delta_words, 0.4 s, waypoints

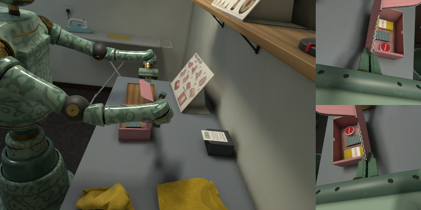R 39 543 817, -8 67 74, 99 1 10, 2. L 4 544 1123, 7 67 -74, -99 -1 -10, 2. Base. Camera 695, 6 49 87, 99 -11 0

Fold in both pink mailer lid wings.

R left 8 down 2 away 1 cw 9 tipright 1 close 2 L left 8 down 1 near 1 ccw 9 tipright 1 close 2 B500500500
